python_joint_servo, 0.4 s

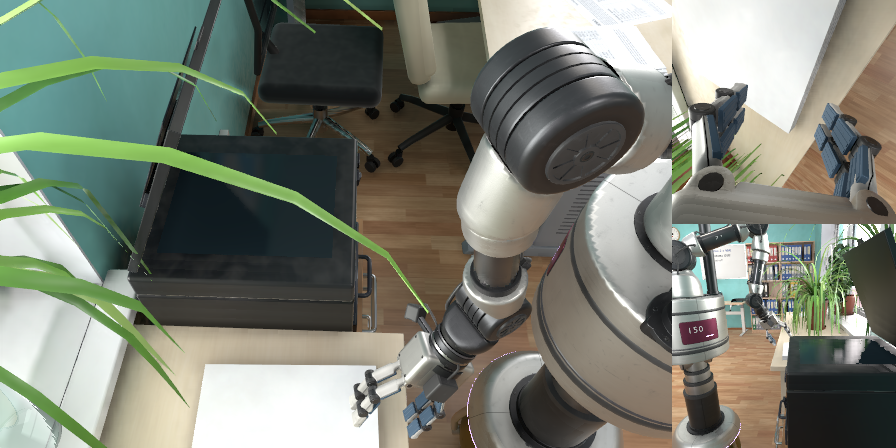R joints -64 62 131 -11 -47 -66, 190 408 242, 12 56 -82, -61 -61 -50, 89. Torso joints 162. Camera 55 637 1061, 44 -41 -80, -68 -73 0
arm.servo_j([-1.114, 1.078, 2.280, -0.192, -0.816, -1.156])
arm.gripper.move(0.089)
torso.move(0.162)

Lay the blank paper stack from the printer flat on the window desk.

arm.servo_j([-1.119, 0.925, 2.366, -0.202, -0.749, -1.135])
arm.gripper.move(0.094)
